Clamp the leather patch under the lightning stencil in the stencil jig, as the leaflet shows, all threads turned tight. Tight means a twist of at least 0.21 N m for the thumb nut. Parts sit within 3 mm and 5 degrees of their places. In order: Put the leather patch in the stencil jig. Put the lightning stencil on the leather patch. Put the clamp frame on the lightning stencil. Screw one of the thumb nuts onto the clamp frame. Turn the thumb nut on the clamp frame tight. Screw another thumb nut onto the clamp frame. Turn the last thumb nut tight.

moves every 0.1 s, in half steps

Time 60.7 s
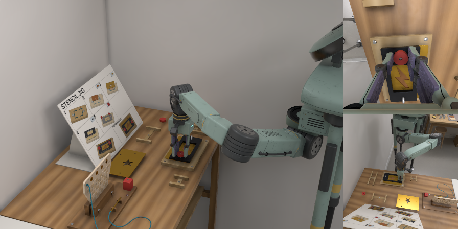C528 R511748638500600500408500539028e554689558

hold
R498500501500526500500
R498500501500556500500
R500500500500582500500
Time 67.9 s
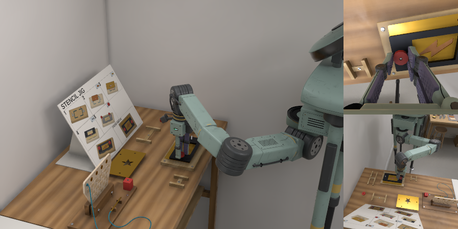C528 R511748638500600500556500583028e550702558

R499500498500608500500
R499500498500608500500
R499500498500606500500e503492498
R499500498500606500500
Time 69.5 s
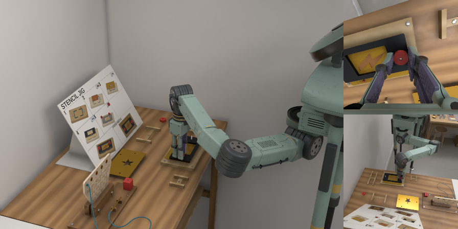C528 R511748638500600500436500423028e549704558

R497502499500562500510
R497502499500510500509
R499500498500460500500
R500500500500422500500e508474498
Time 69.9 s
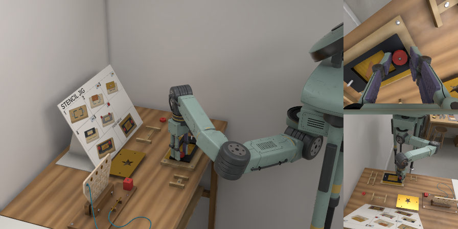C528 R510748638500600500428500431037e549705558

R501500502501402502500
R500500500501394502500
R500500500500394500500
R500500500500396500500
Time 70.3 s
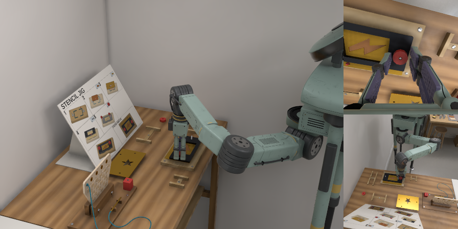C528 R511748638500600500497500400037e551698558

R500500500500396500500
R502500499502394499500
R500500500500394500500
R500498500500394500500
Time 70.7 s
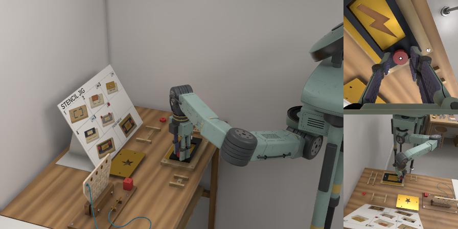C528 R511749638500600500570500428037e553692558

R500498500500396500500e504490500
R500500500501396502500
R500502500500398500500e498502501
R500500500500394500500e497508499
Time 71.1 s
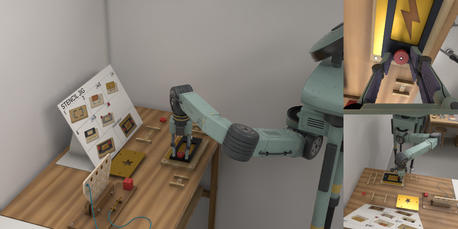C528 R511748638500600500600500500037e554689558

R500500500500394500500e500500500
R500498500500396500500e497506499
R500498500500394500500
R500502500500394500500e500500500
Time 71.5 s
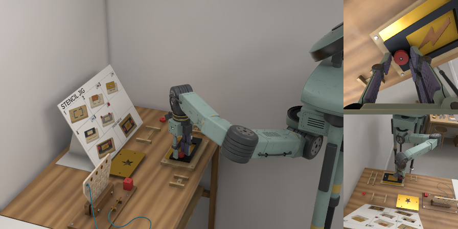C528 R511748638500600500569500572037e554689558

R500500500500396500500e499504498
R500500500500396500500e499498503
R500500500500396500500e498504501
R500500500500396500500
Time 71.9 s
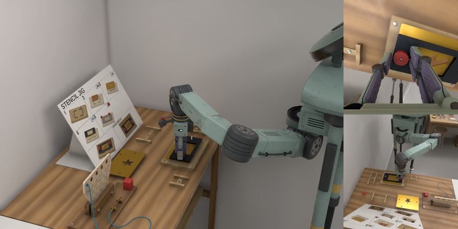C528 R511748638500600500507500600037e553690558

R500500500500396500500e500498500
R500500500500396500500e497506499
R501502502500400500500e499498503
R500500500500414500500e497508499
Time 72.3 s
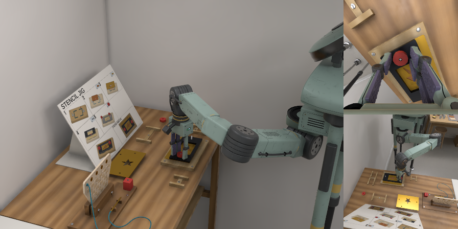C528 R511749638500600500426500568037e554689558

R500498500500432500485e496510500
R500500500500456500500
R500500500500478500500
R500500500500492500500
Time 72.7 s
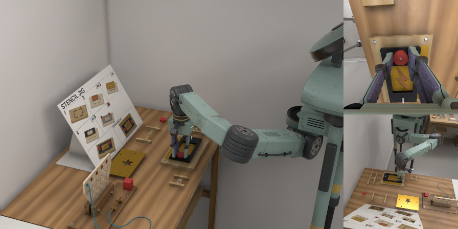C528 R511748638500600500407500537029e554690558

hold
hold
R500500500500500500492
hold
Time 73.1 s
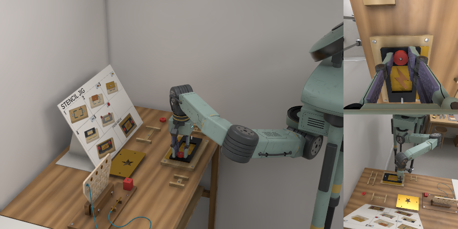C528 R511748638500600500407500536028e554690558

hold
R498500501500528500500
R498500501500558500500
R498500501500582500500
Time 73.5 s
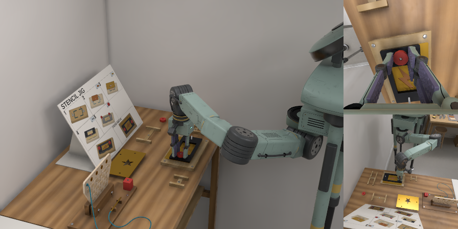C528 R511748638500600500416500555028e553692558

R500500500500598500500
R500500500500606500500
R500500500500608500500e488534500
R500500500500606500500
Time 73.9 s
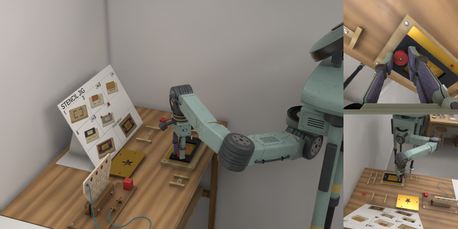C528 R511748638500600500479500598028e551698558

R500500500500606500500
R500500500500608500500e497510499
R500500500500606500500e502496499
R499500498500606500500
